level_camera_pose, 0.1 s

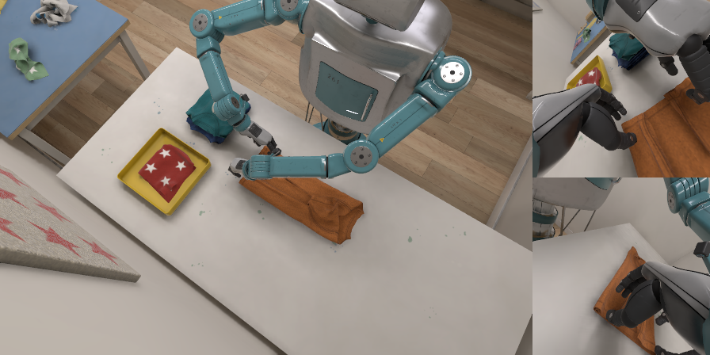R -58 1142 539, 9 99 -6, 83 -10 -55, 37, tips 15 21 124, 21 73 125, 4 73 125. L -123 1143 431, 9 99 -4, 88 -10 -47, 38, tips 15 -20 124, 21 -73 126, 4 -73 126. Base. Camera 1196, -4 94 35, 100 5 0
R486786385509599494583490445037t500500500i500500500m500500500 L469786358509599496588490453038t500500500i500500500m500500500 B500500500

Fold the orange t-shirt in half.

R485789385509599494583490445037 L468789358509599496588490453039i500499500
